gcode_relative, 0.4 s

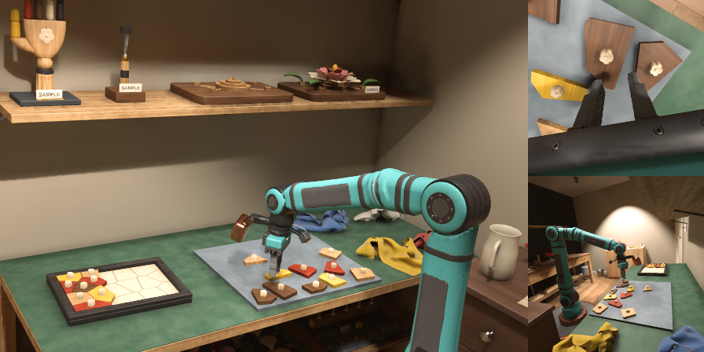R 595 59 82, 0 1 -100, -59 81 1, 30. Camera -676 1107 896, 76 -58 -30, -58 -81 10

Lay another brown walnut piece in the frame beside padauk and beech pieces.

G91 G1 X-27.7 Y-77.4 Z-5.1 A0.0 B0.0 C3.8 S30.1
